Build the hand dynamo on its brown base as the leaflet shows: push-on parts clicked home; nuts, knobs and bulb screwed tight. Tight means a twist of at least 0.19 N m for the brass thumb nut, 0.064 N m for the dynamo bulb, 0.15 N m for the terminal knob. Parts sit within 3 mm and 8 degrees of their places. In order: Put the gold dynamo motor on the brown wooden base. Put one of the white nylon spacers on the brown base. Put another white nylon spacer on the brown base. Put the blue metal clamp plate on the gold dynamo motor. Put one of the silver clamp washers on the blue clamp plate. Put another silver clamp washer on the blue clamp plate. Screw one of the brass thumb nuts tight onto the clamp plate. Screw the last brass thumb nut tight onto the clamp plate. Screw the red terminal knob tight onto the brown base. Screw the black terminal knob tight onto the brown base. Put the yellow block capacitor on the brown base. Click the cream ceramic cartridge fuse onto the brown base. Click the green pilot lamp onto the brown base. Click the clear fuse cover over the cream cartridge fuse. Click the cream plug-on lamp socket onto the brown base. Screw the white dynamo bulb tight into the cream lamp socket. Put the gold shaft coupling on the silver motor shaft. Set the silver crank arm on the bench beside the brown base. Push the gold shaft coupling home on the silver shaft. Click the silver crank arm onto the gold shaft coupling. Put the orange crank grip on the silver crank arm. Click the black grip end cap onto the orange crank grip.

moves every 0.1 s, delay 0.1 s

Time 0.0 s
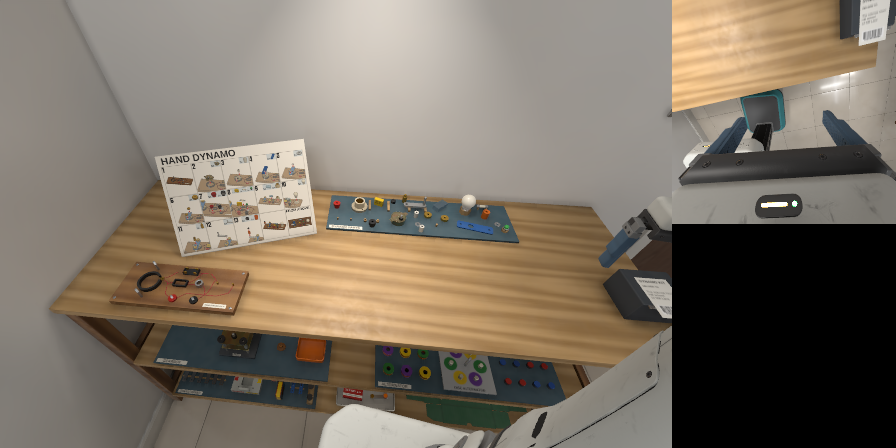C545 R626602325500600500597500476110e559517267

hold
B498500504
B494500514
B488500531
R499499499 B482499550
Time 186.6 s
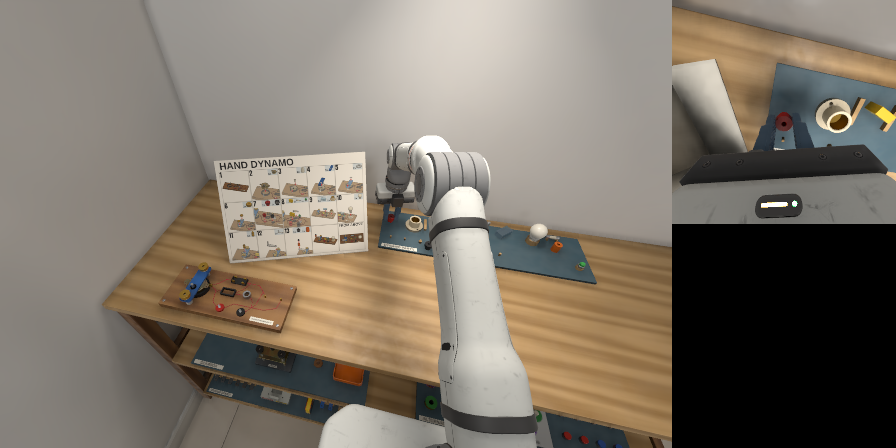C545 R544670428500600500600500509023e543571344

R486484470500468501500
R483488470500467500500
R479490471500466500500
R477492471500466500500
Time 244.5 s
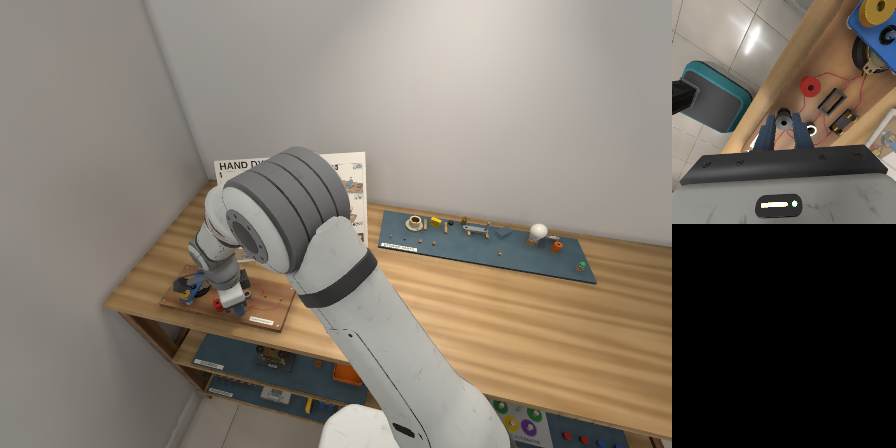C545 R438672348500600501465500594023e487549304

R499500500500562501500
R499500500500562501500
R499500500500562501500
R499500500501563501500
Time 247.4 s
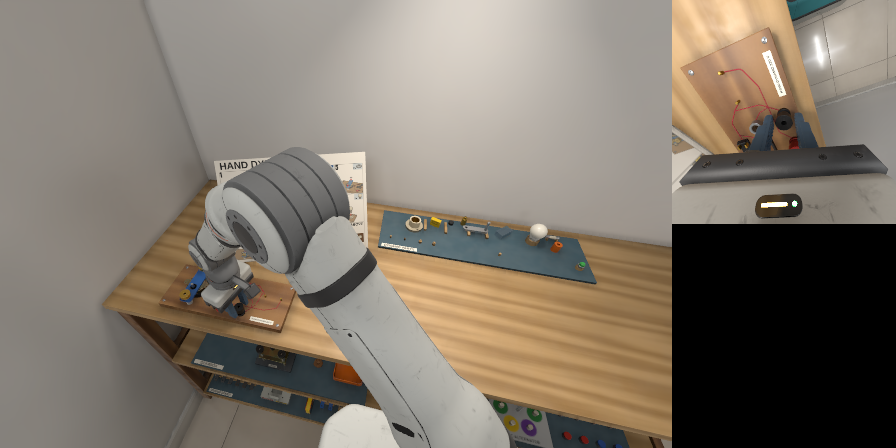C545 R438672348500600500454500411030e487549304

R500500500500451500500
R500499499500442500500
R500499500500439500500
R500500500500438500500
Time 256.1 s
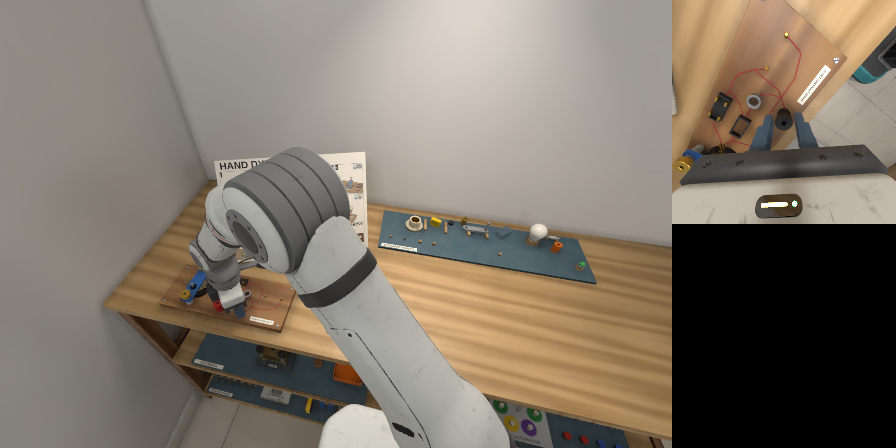C545 R438673348499600500554501416031e487549304

R500500500500437500500
R500500500501438500500
R500500500501438500500
R500499500500438499500
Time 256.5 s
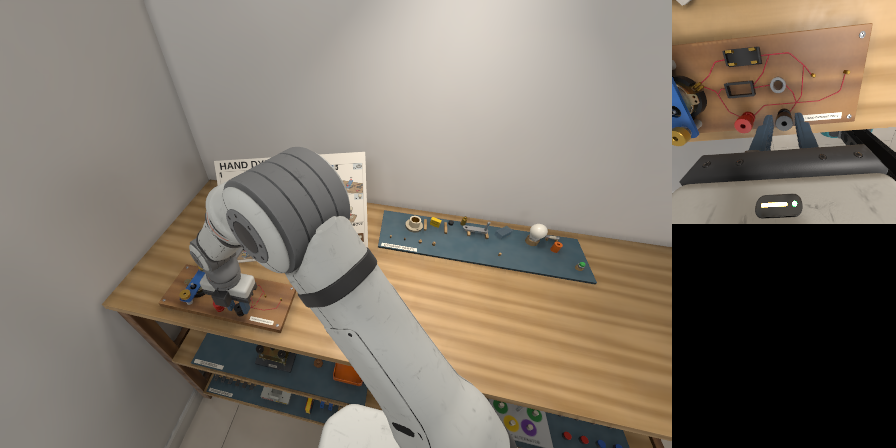C545 R438673348499600501599501487031e487549304

R500500500500438499500
R500500500500438500500
R500500499500438500500
R500499500500438500500
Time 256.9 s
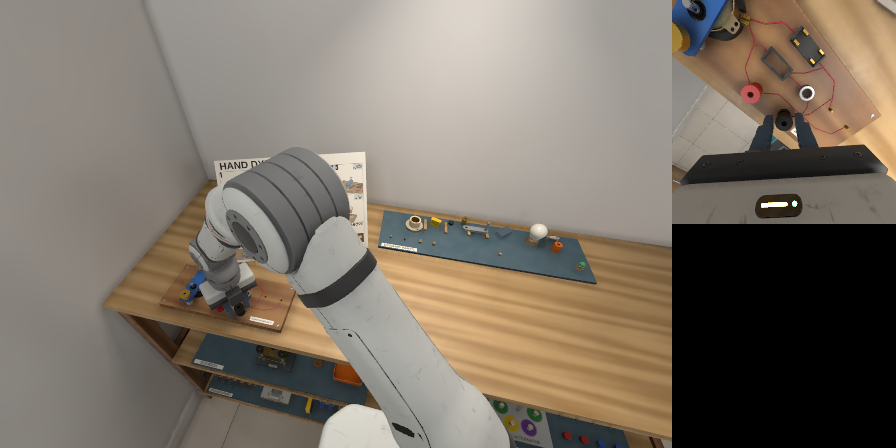C545 R438673348499600501574500567031e487549304

R500500500500437499500
R500500500500437500500
R500500500500438500500
R500500500501438500500
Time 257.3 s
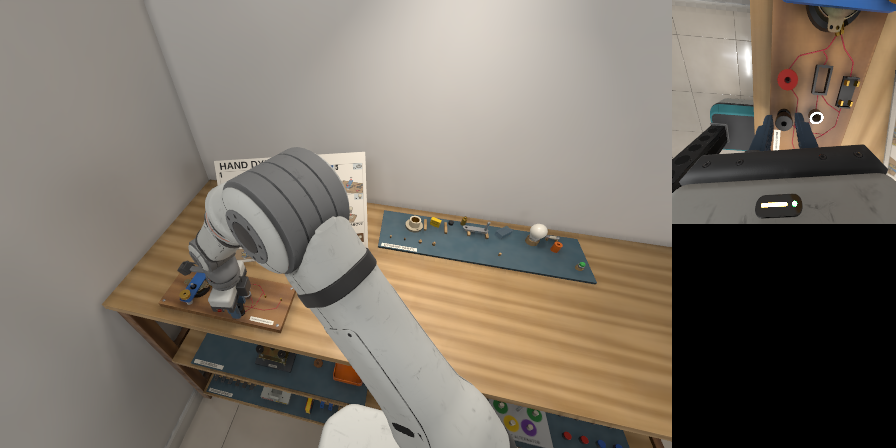C545 R438673348500600500496500600031e487549304

R500500500501438500500
R500500500500438500500
R500499500500438500500
R500500500500437500500
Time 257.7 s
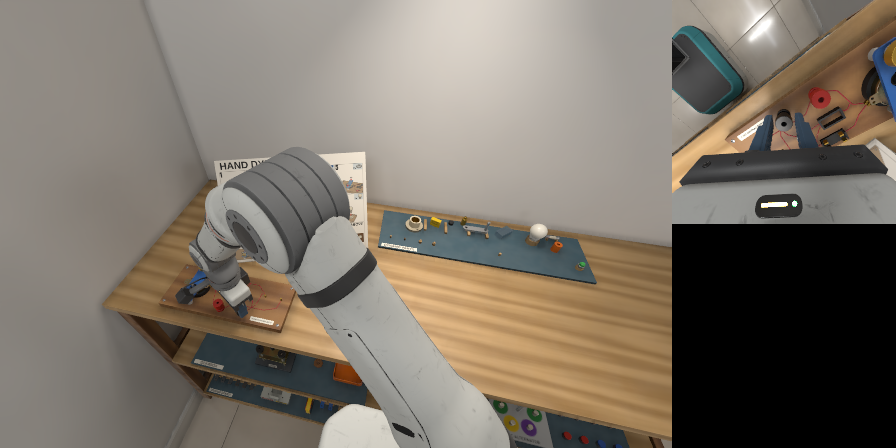C545 R438673348499600500421499562031e487549304

R500500500501437500500
R500500500501439500500
R500499500500442499500
R500499500500455499500
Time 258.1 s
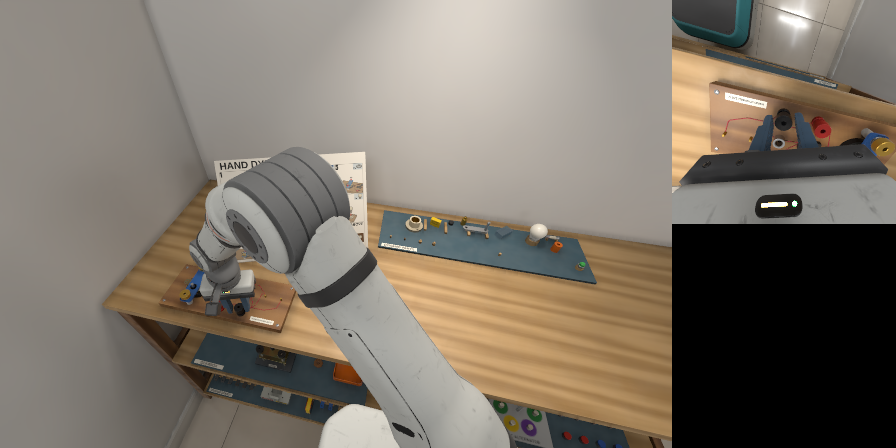C545 R438673348499600501402499480031e487549304

R500500500500476500500
hold
hold
hold
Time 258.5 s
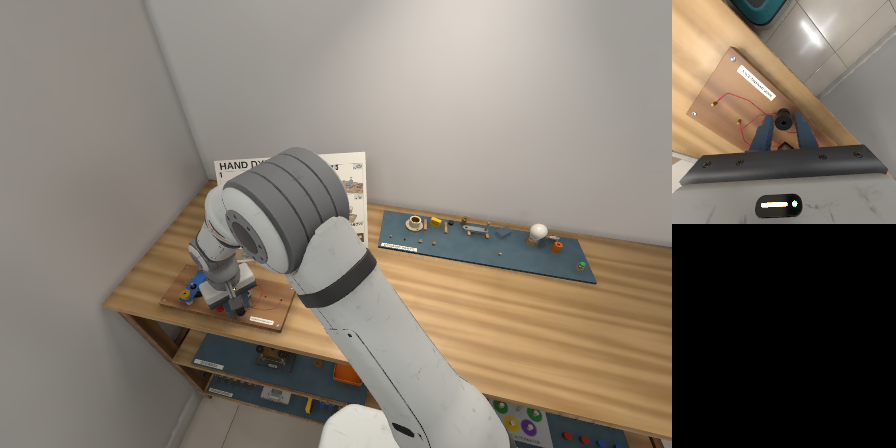C545 R438673348500600501419500442031e487549304

R500500500500500500470
hold
hold
hold
R500500500500503500500
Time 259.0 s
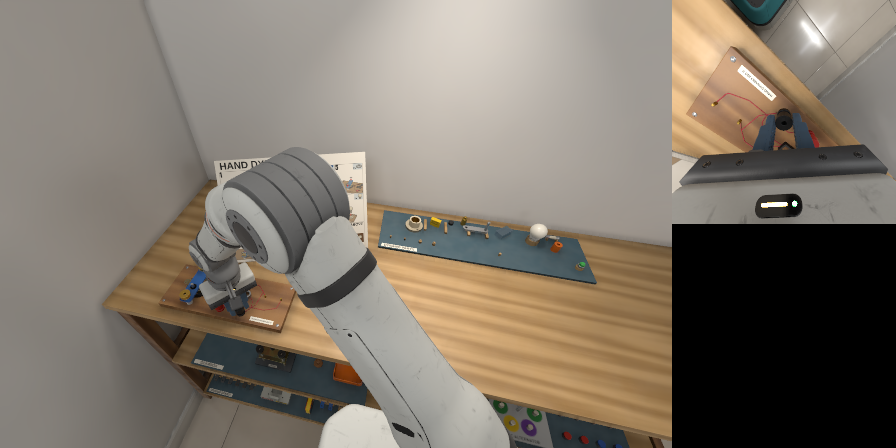C545 R438673348500600501419500442024e487549304

R500500500500513500500
R500500500500525500500
R500500500500541500500
R500500500500554500500
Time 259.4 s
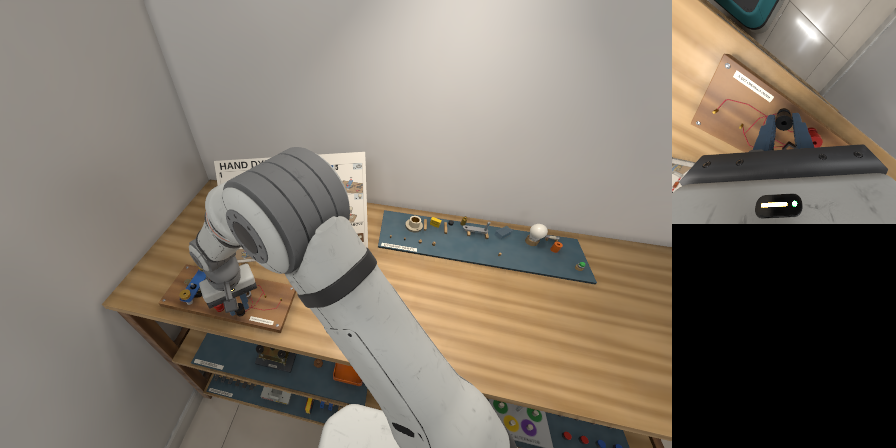C545 R438673348500600501410500457023e487549304

R500500500500561500500
R500500500500562500500
R500500500500562501500
R500500500500562501500
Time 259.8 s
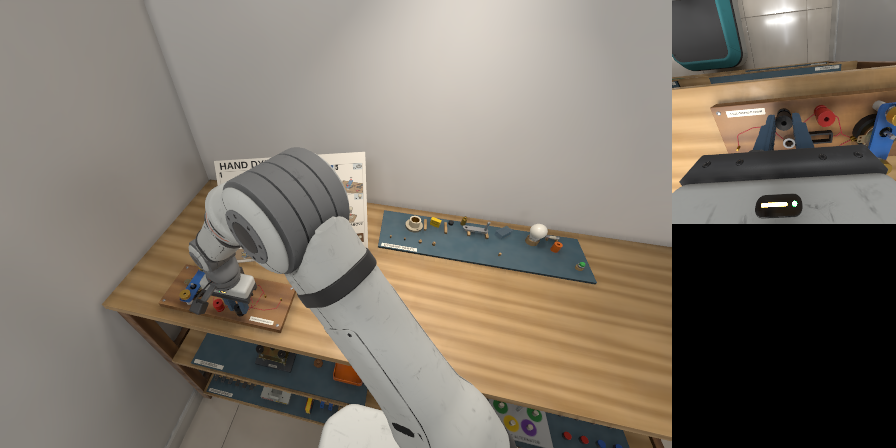C545 R438673348500600501406500534023e487549304

R500500500500563501500
R500500500500563501500
R500500500500562501500
R500500500500562501500
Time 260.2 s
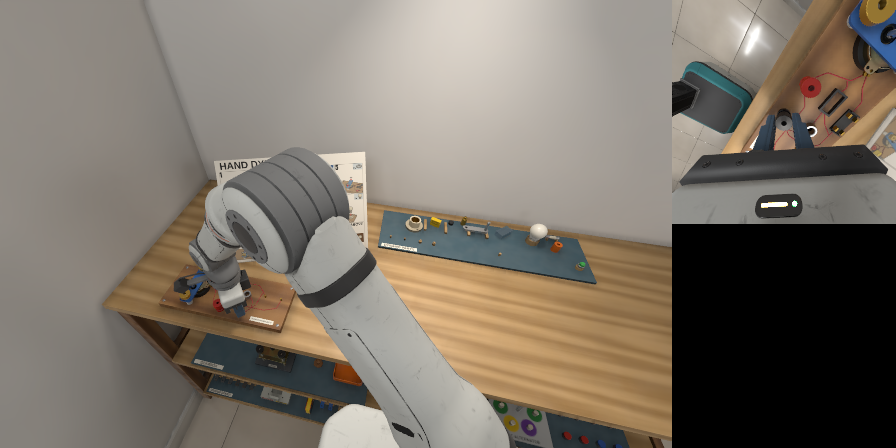C545 R438673348500600500466500594023e487549304

R499500500500562501500
R499500500500563500500
R500500500500563500500
R500500500500562501500
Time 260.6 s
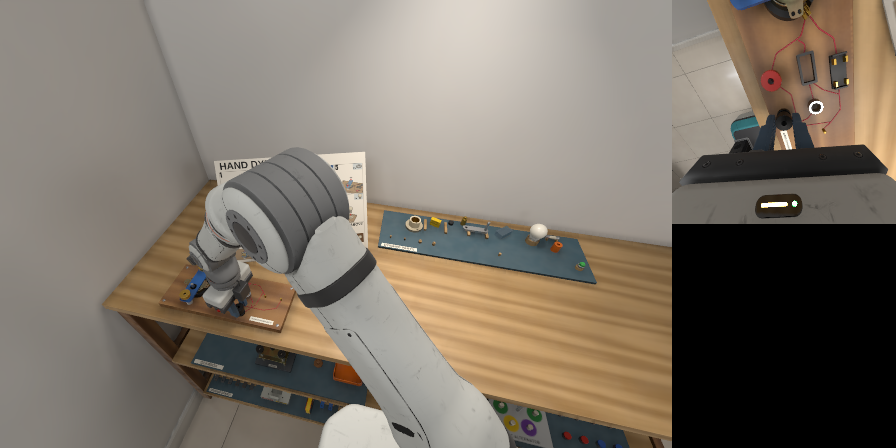C545 R438673348500600500550500587023e487549304

R500500500500562501500
R500500500500562500500
R500500500500563500500
R500500500500563501500
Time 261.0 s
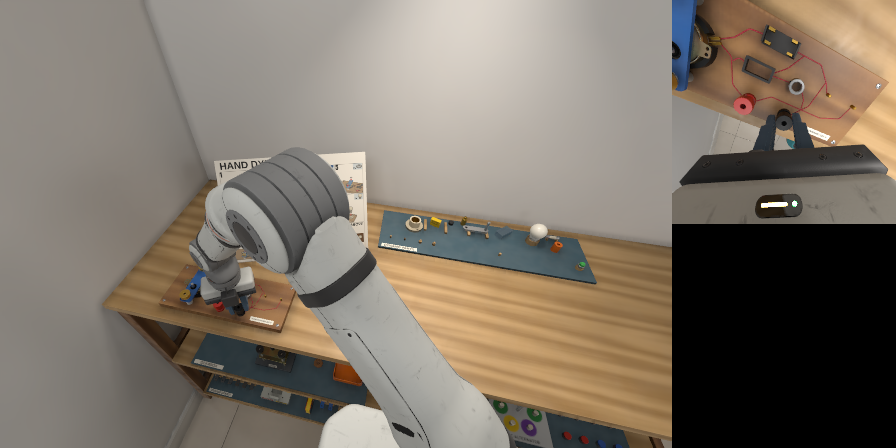C545 R438673348500600500598500518023e487549304

R500500500501562501500
R500500500500562500500
R500500500500562500500
R500500500500562500500
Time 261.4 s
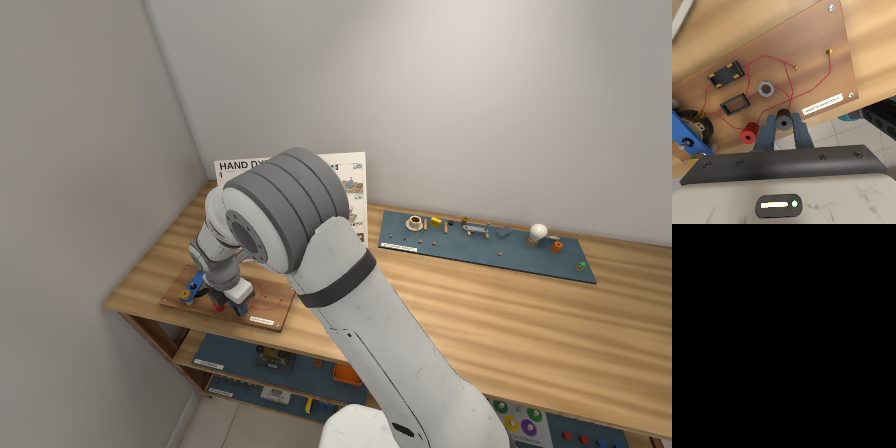C545 R438673348500600500577500437023e487549304

R500500500500562500500
R500500500500562500500
R500500500500560500500
R500500500500555500500
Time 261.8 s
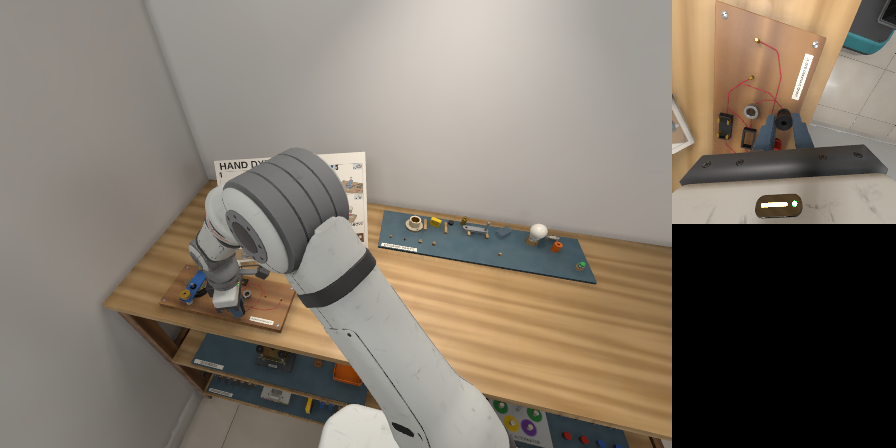C545 R438673348500600500502500400023e487549304

R500500500501535500500
R500500500501514500500
hold
hold
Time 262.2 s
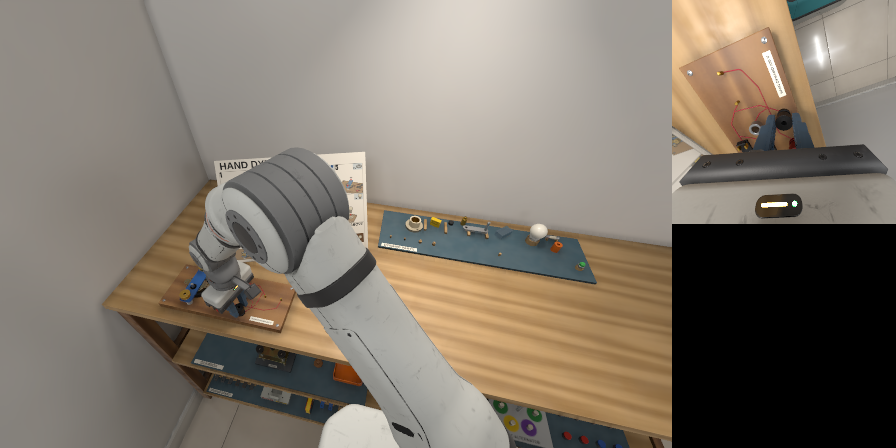C545 R438673348500600500452500412023e487549304

R500500500500500500510
R500500500500500500507
hold
hold
R500499500500498500500
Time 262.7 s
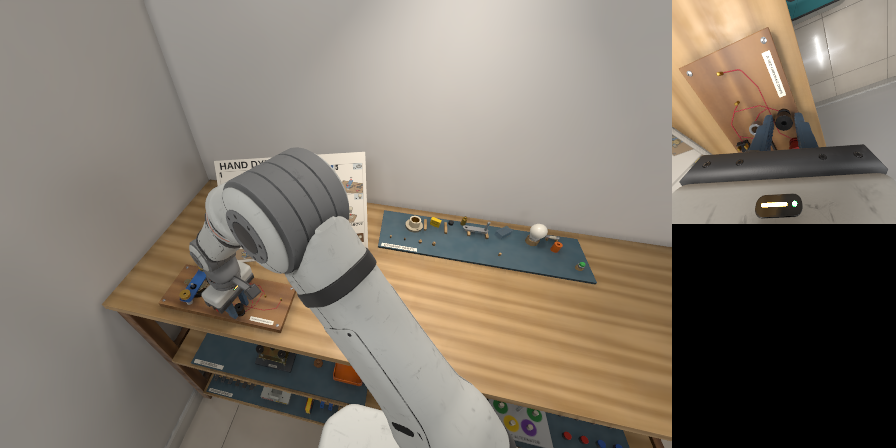C545 R438673348500600500452500412030e487549304

R500499500500489500500
R500500500500477500500
R500500500500461500500
R500500500500449500500
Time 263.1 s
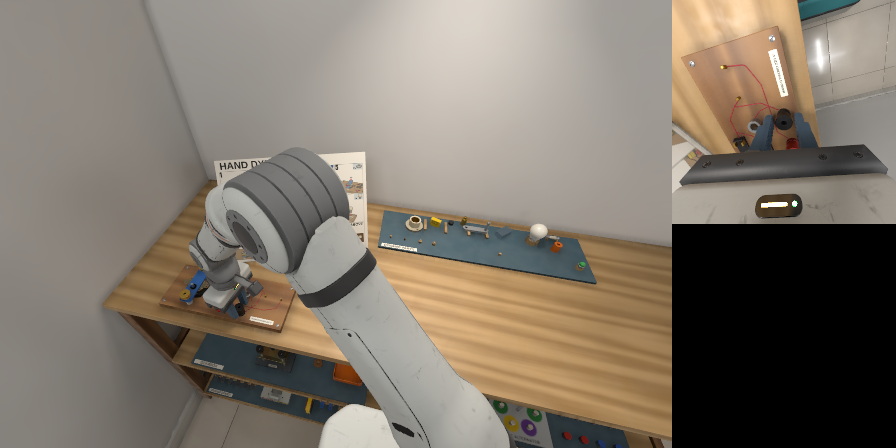C545 R438673348500600500466500406030e487549304

R500499500500443500500
R500500500500442500500
R500500500500442500500
R500500500500442500500
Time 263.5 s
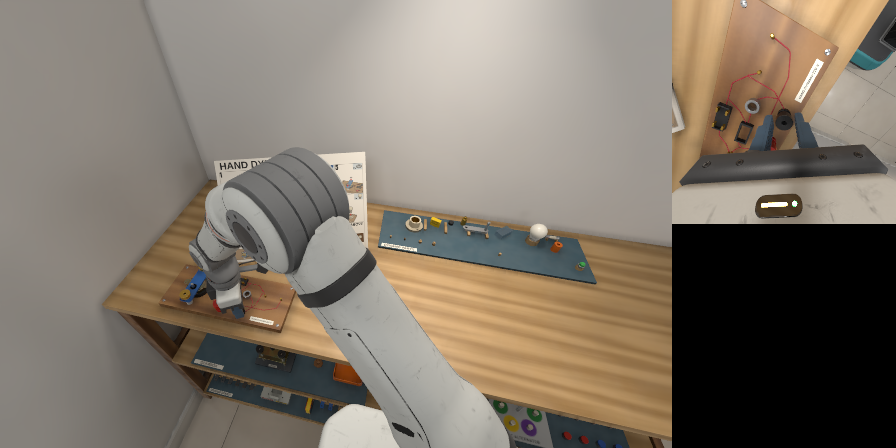C545 R438673348500600500539500408030e487549304

R500500500500442500500
R500500500500442500500
R500500500500442500500
R500499500500442500500
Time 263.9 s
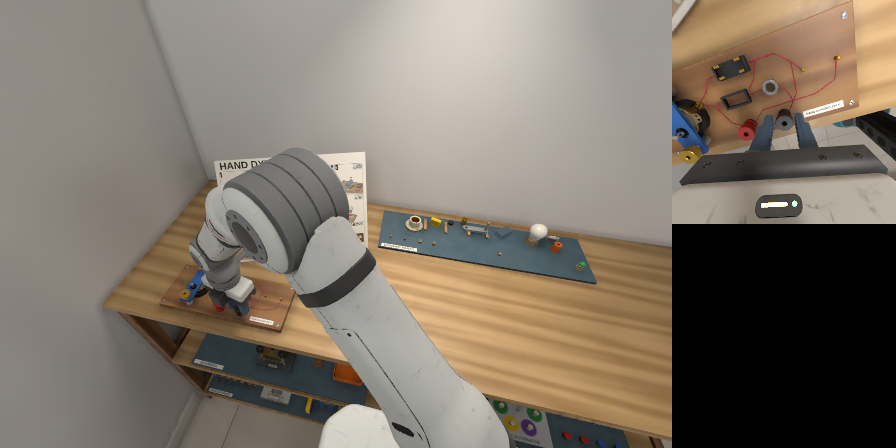C545 R438673348500600500594500465030e487549304

R500499500500442500500
R500500500501442500500
R500500500501444500500
R501500499500449500500
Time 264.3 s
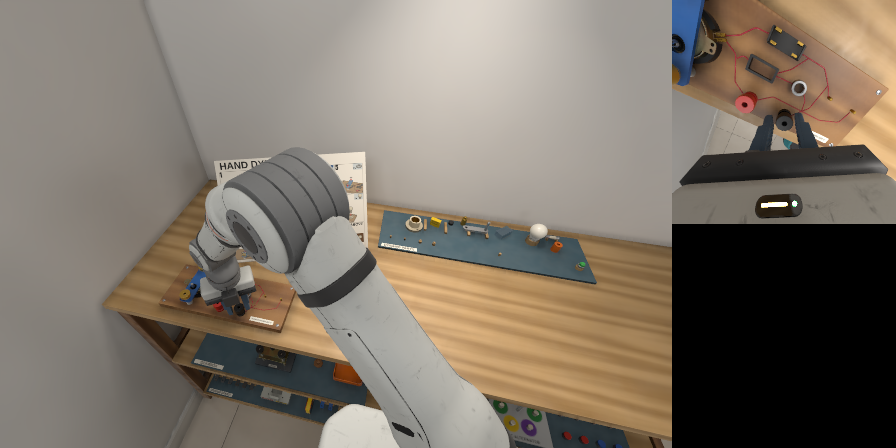C545 R438673348499600501590500544030e487549304

R500500500500468500500
R500500500500487500500
hold
hold
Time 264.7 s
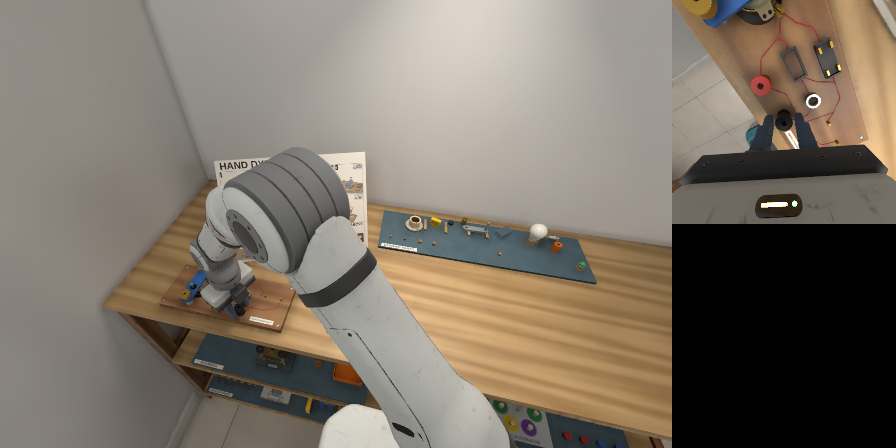C545 R438673348499600501559500580030e487549304

hold
R500500500500500500470
hold
hold
hold
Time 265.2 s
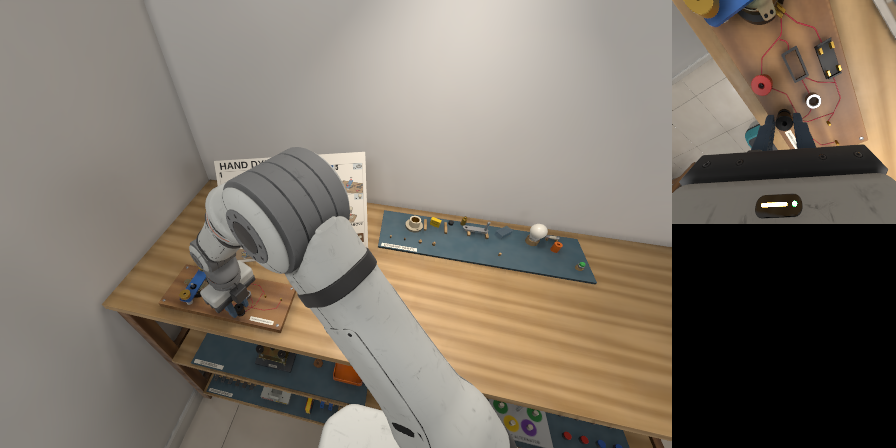C545 R438673348499600501559500581024e487549304

hold
hold
R500500500500506500500
R500500500500516500500
R500500500500531500500
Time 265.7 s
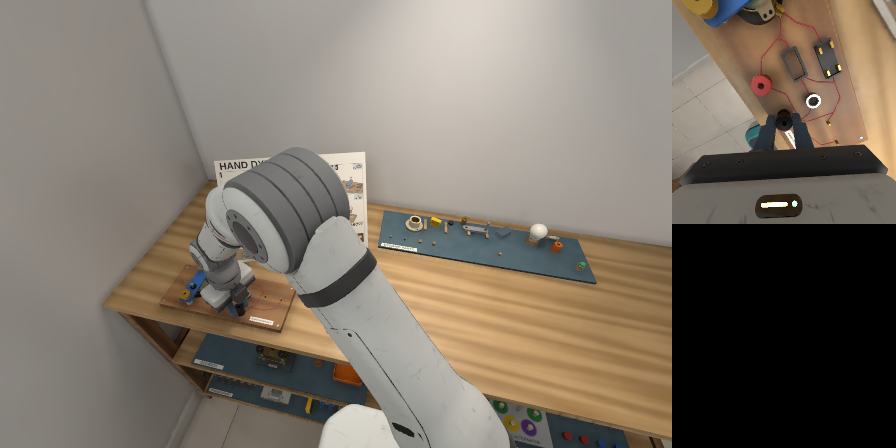C545 R438673348499600501561500579023e487549304

R500500500500544500500
R500500500500553500500
R500500500500556500500
R500500500500556500500
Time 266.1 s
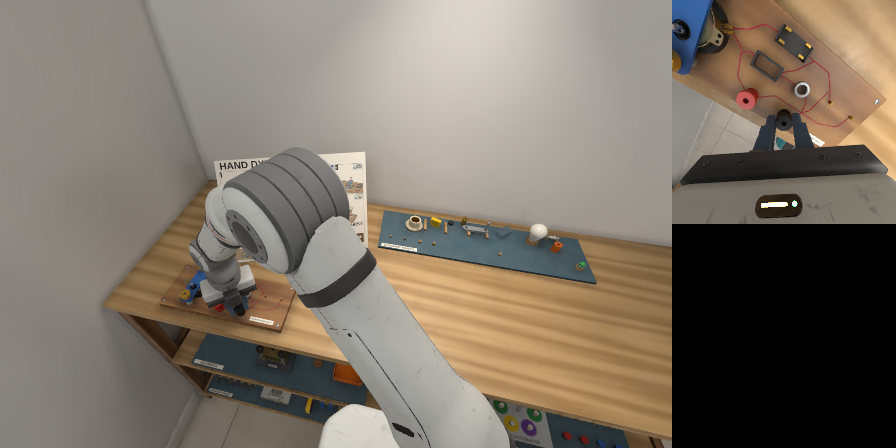C545 R438673348500600501594500535023e487549304

R500500500500556500500
R500500500500556501500
R500500500500556501500
R500500500500557501500
